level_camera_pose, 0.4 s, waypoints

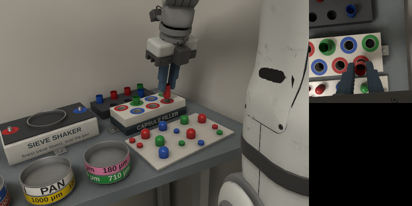R 19 218 594, -15 97 21, 83 0 56, 18. Camera 305, -2 41 91, 100 5 0
R505555399485597521583500556018

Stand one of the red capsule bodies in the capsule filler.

R505559399485597521583500556015
